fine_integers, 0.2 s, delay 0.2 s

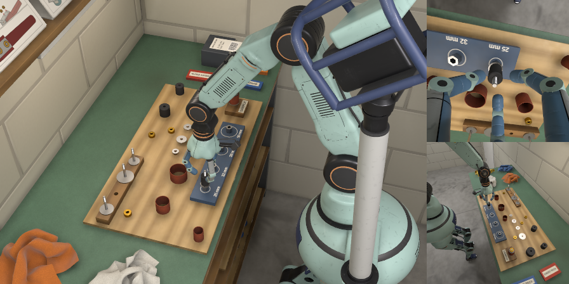R 374 -30 112, 0 0 -100, 34 94 0, 40, tips 0 -29 146, 24 14 146, -24 14 146. Base. Camera 47 1005 1268, 20 -69 -69, -96 -28 0
37368,-2975,11231,-5484,-30904,15,4033,0,-2856,14627,2433,1388,14609,-2421,1390,14614,0,0,0

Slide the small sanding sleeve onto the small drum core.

36026,4535,11865,-5466,-30880,23,4010,0,-2865,14626,2439,1402,14603,-2425,1405,14609,-5,-1,-1
